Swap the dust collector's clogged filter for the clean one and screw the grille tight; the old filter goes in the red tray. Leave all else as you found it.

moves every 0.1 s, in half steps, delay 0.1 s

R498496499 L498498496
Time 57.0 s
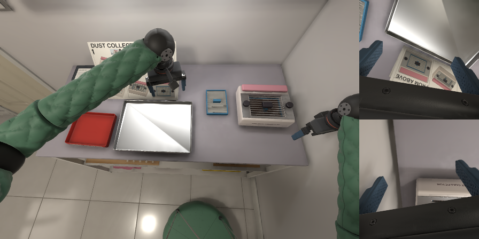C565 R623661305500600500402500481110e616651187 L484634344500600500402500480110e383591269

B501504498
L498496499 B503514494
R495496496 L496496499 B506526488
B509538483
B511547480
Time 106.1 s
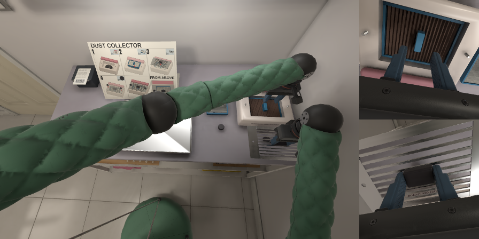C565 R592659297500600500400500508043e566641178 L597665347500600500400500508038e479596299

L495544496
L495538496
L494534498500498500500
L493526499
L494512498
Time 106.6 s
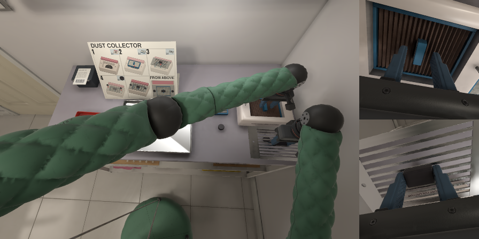C565 R592659297500600500400500508043e566641178 L596677347500600500400500507038e482595296

hold
hold
L494494498501500498462
hold
L494494498500500500500
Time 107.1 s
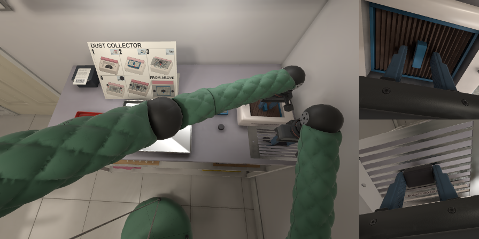C565 R592659297500600500400500508043e566641178 L596678347500600500400500507017e481596296

L495494496
hold
hold
hold
L496474499
L496450499e515472510
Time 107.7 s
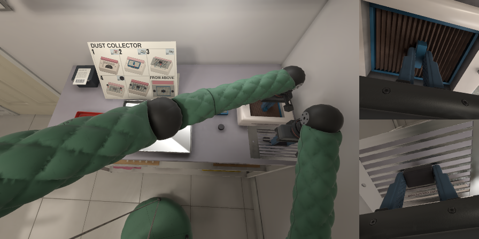C565 R592659297500600500400500508043e566641178 L596677347500600500400500507013e481596296

L498432499e508470515
L496426499
L496428499
L493434499
L474452497
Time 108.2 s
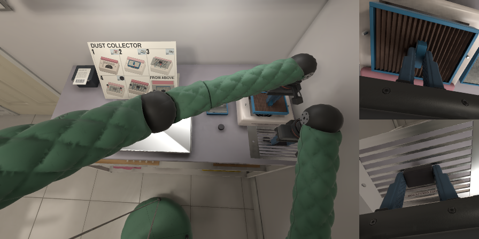C565 R592659297500600500400500508043e566641178 L596660347500600500400500507013e476596302

L450468495
L417484493
L393494491
L381504490e398554522
L381506490499502502500
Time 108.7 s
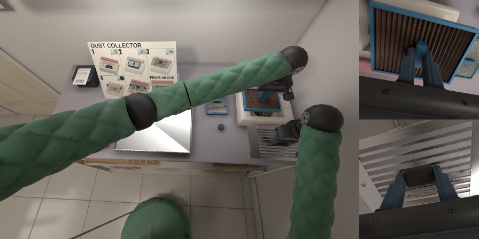C565 R592659297500600500400500508043e566641178 L577655345501600501400501507013e452610308

L381508490
L384510489
L381510490
L380510488
L378510490e394526503
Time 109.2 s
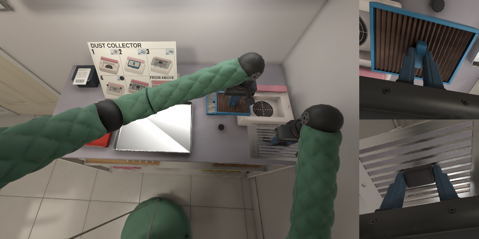C565 R592659297500600500400500508043e566641178 L546657343500600500400500508013e422623310

L378510490e394520503
L378508490e395516498
L381508490
L383510491500502500500
R498496499 L380510488
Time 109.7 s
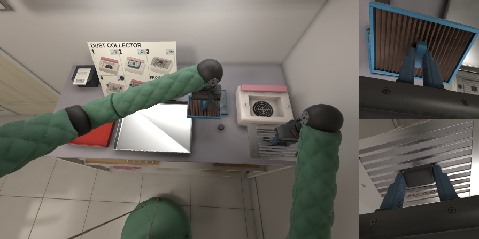C565 R592659297500600500400500508043e566641178 L514660341500600500400500508013e390628308

L382508488
L380510488
L383508491
L383508491e394480487
L381508490
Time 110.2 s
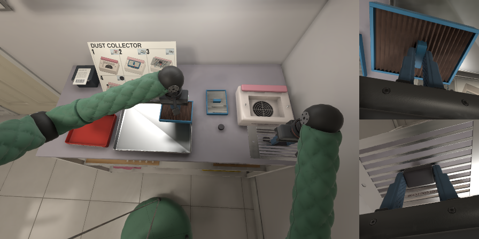C565 R592659297500600500400500508043e566641178 L483663338501600501400501509013e359626303

L381508490
L385508488
L386506491
L384508489499502502500
L385508488
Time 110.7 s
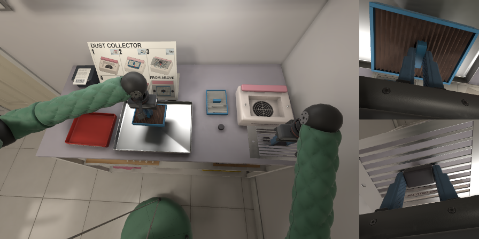C565 R592659297500600500400500508043e566641178 L451665336501600500400501509013e328616296

L385506488
L384506489
L387506489
L382508488e410410480
L387506486
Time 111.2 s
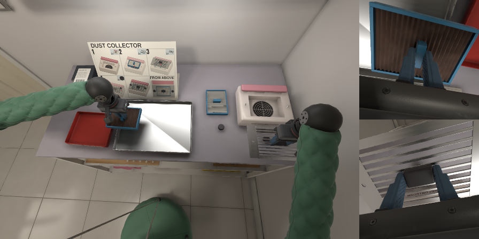C565 R592659297500600500400500508043e566641178 L420668334500600500400500510013e300594288

L385506488
L387506489
L387506489
L394506490500502500500
L410508490
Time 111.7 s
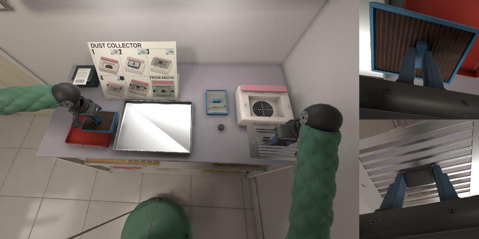C565 R592659297500600500400500508043e566641178 L389671331500600500401500510013e281562286

L435508493
L463512495
L483518496
L494520495
L501512496
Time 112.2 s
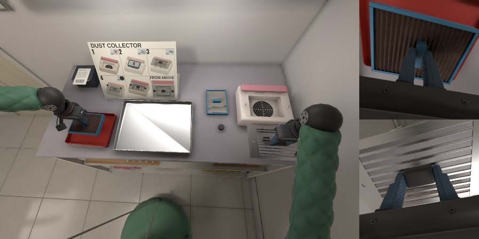C565 R592659297500600500400500508043e566641178 L376676330500600500401500511013e279553287

hold
hold
hold
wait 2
L503496497
hold
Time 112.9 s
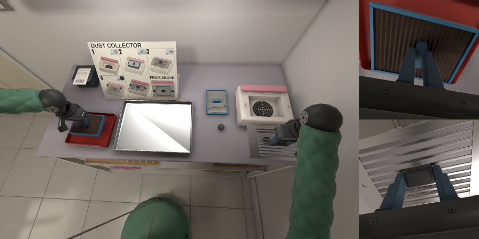C565 R592659297500600500400500508043e566641178 L376677330500600500401500511013e279554286

L501496498
hold
hold
L500506490
L501520483500498500500
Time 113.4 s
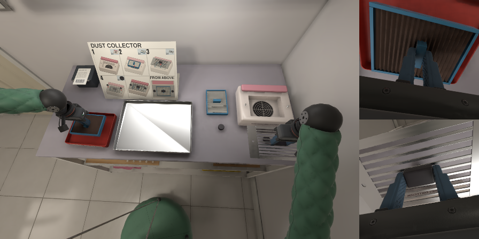C565 R592659297500600500400500508043e566641178 L377678330500600500401500511013e279555286

L502532486
L499536494
L501530496
L500518497
L500508497
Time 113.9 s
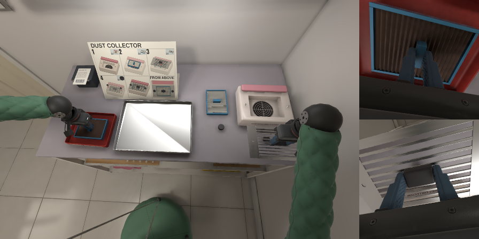C565 R592659297500600500400500508043e566641178 L377686328500600500400500510013e280564283

hold
hold
L500500497500500500525
hold
hold
hold
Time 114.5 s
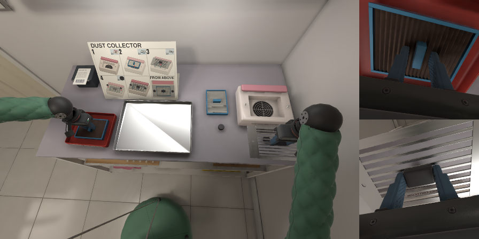C565 R592659297500600500400500508043e566641178 L377687328500600500400500510038e280564282

L503486497
L503468497
L504462498500502500500
L511470499500506500500
L533480504500512500500
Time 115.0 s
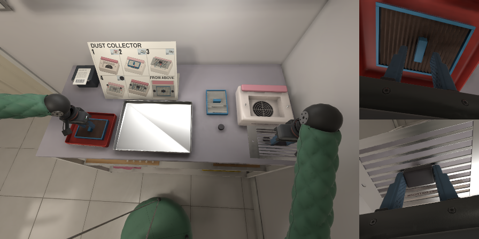C565 R592659297500600500400500508043e566641178 L378681329500600500401500512038e280560284

L559486513500518500500
L584490518500524500500
L603490520502528501500
L616490523502530501500
L617492525500530500500
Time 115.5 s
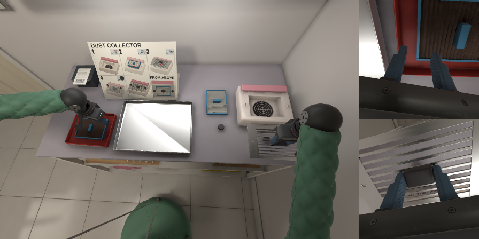C565 R592659297500600500400500508043e566641178 L401679334500600500406500534038e291584286

L619492523500530500500
L616492523501530498500
L614492522501530498500
L616492523502530501500
L617492525502530501500
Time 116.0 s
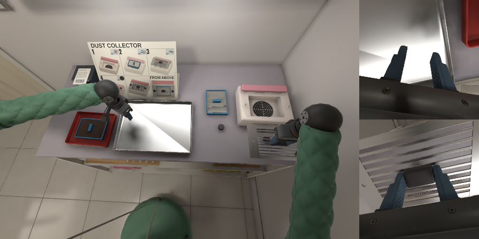C565 R592659297500600500400500508043e566641178 L433678341500600500420500559038e316606295

L613492524500530500500
L616492523501530498500
L616492523501530498500
L614492522500530500500
L613492524500528500500
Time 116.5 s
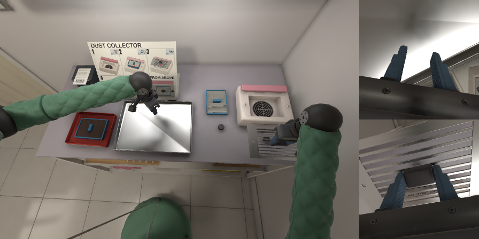C565 R592659297500600500400500508043e566641178 L464677348500600500440500580038e345617307

L616492523501530498500
L611492522501530498500
L614490522501530498500
L613490524501528498500
L615492525500528500500
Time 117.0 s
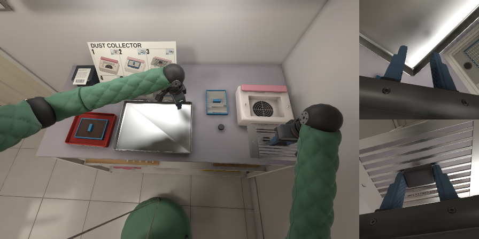C565 R592659297500600500400500508043e566641178 L496675355500600500464501593038e375619316

L616492526502530501500
L614492522503530500500e623476530
L611490522501530498500
L607490524501530498500
L601492522501528498500
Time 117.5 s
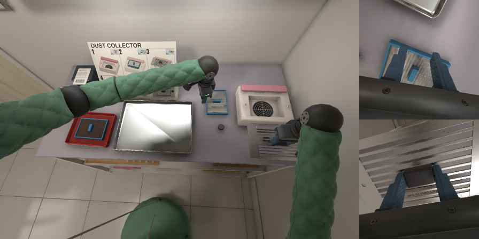C565 R592659297500600500400500508043e566641178 L528674361500600500492500600038e407613323

L584492518501522498500
L562492513501516498500
L532494508501508498500
hold
L498496499
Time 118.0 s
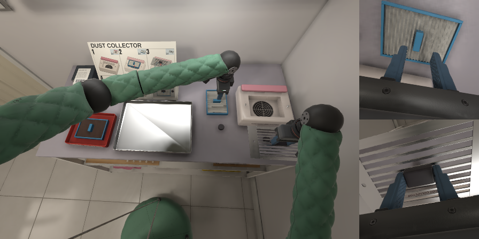C565 R592659297500600500400500508043e566641178 L542674365500600500505500600038e422608324

hold
hold
hold
hold
L496498499
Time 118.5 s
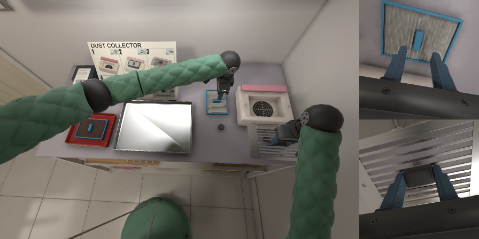C565 R592659297500600500400500508043e566641178 L542674364500600500505500600038e422609324

hold
hold
hold
hold
L497516497
L497538495
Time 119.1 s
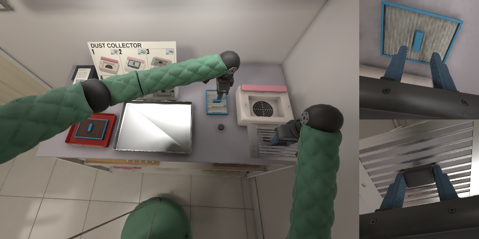C565 R592659297500600500400500508043e566641178 L542674365500600500505500600038e422609323

L497546495500498500500
L497542497
L496536499
L496530499
L497514497
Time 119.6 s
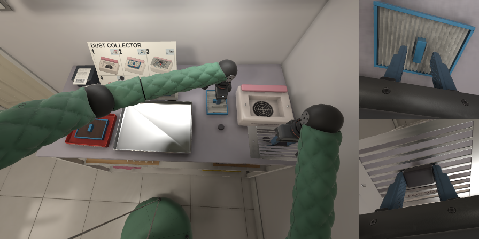C565 R592659297500600500400500508043e566641178 L542686364500600500504500600038e424612320

L498502499
hold
L498496499500500500462
hold
hold
hold
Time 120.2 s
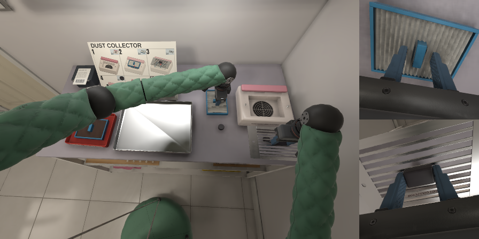C565 R592659297500600500400500508043e566641178 L542688364500600500504500600021e424612320

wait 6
L496496499
hold
hold
hold
L498482499
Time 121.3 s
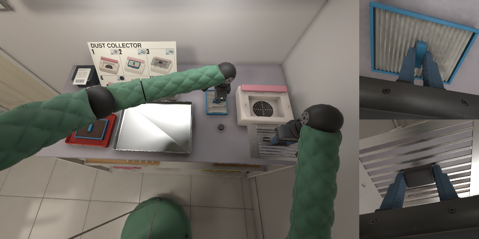C565 R592659297500600500400500508043e566641178 L542688364500600500504500600013e424612320

L498466499500496500500
L497446500500482500500
L496430499500468500500
L498408499500456500500e507486511
L503398497500448500500e514484511
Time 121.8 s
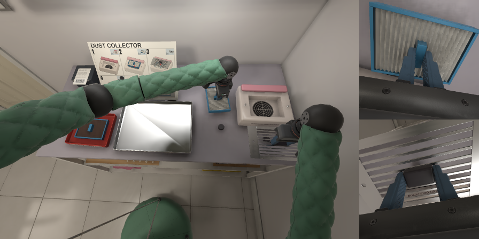C565 R592659297500600500400500508043e566641178 L542675364500600500486500599013e421611322

L519408493498444499500e534486502
L538428485498444499500
L562454479500446500500
L580478476500446500500
L594492471500446500500
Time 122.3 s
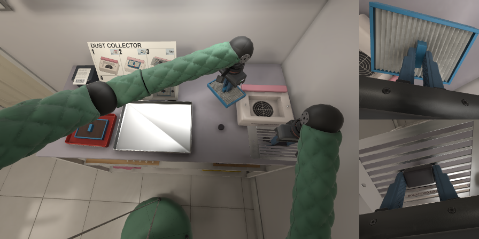C565 R592659297500600500400500508043e566641178 L553656360500600500439501579013e435609318

L599500468500448500500
L605506465503446500500
L605506465503446500500
L598506467501448498500
L594506469501450498500
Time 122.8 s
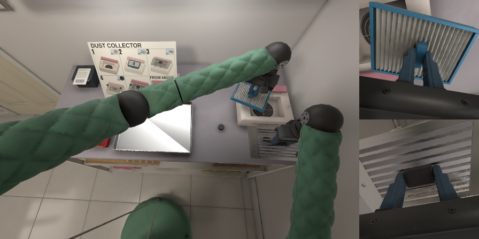C565 R592659297500600500400500508043e566641178 L581658352499600499408500539013e465604305

L573508478501460498500
L554510482501470498500
L526512490501480498500
L505516497501488498500
L497520497501494498500
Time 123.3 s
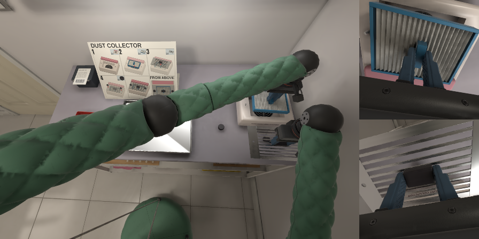C565 R592659297500600500400500508043e566641178 L597662347500600500400500510013e479597298

L496520499
L496512499
hold
hold
hold
